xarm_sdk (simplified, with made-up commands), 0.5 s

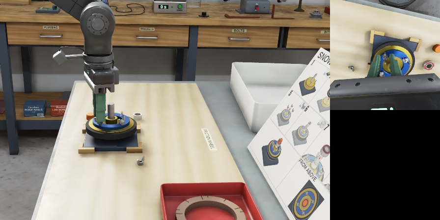R 503 -28 92, 0 0 -100, -30 95 0, 20. Base. Camera 581 -1016 500, 7 93 -37, 100 -7 4
arm.set_servo_cartesian([503.3, -28.2, 92.3, 180.0, -0.1, -162.6])
arm.set_gripper_position(152)
base.move(0.0, 0.0, 0.0)

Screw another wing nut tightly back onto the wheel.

arm.set_servo_cartesian([503.5, -27.4, 101.6, 179.9, -0.1, -111.5])
base.move(-0.1, 0.2, 0.0)
